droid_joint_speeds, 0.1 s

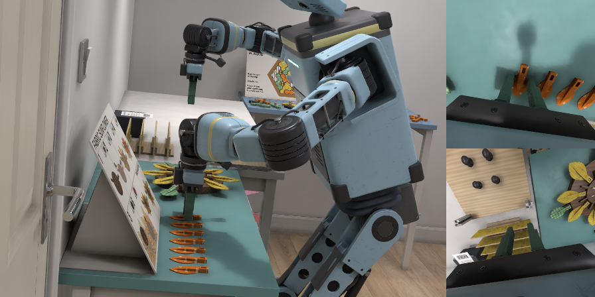R joints 122 73 -98 121 -86 91 -132, 404 -355 202, 0 0 -100, 1 100 0, 28. L joints 79 54 -80 115 65 -83 63, 412 249 15, 1 0 -100, -4 100 0, 28. Torso joints 449. Base. Camera 513 1969 587, -10 -97 -22, -99 7 11

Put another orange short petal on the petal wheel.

[0.00, 0.00, 0.00, 0.00, 0.00, 0.00, 0.00, 0.74, 0.00, 0.00, 0.00, 0.00, 0.00, 0.00, 0.00, 0.94, 0.000, 0.000, 0.000, 0.00]
